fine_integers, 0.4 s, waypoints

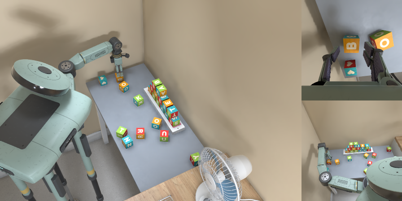R 836 43 88, 0 0 -100, -77 -63 0, 68. Camera -559 -819 1620, 60 27 -75, 39 -92 -1
83626,4347,8757,28382,-13467,-59,6793

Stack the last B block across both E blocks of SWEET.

83731,4373,2781,28491,-13447,-47,6794
